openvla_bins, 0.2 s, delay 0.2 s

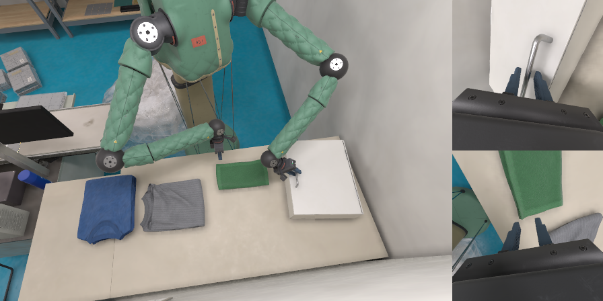R -35 27 1315, 6 69 73, 9 72 -69, 30. L 375 119 1244, 78 37 50, -62 36 70, 27. Base. Camera 1313, -3 -46 -89

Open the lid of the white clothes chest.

128 128 128 128 128 128 71 128 128 128 127 129 128 17 128 128 128
